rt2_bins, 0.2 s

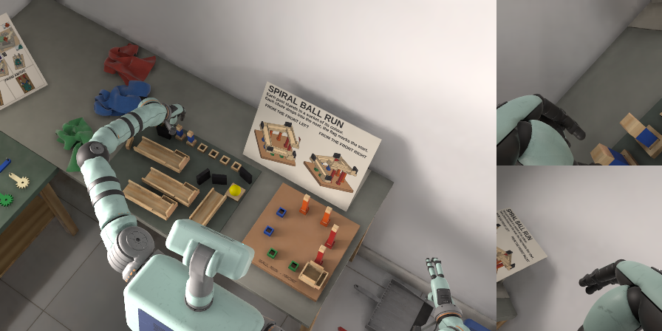R 457 -461 1043, 49 29 -82, 71 41 57, 81, tips 13 -10 103, 18 89 104, 3 90 105. L 623 488 816, 0 0 -100, -100 0 0, 19, tips 13 -17 105, 13 -62 105, 5 -36 62. Base. Camera -203 -299 2501, 42 25 -87, 53 -85 1

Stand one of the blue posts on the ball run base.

0 128 128 128 128 128 128 0 128 128 128 128 128 128 128 128 128 128 127 125 128 128 130 207 128 124 128 128 132 128 128 128 128 128 128 128
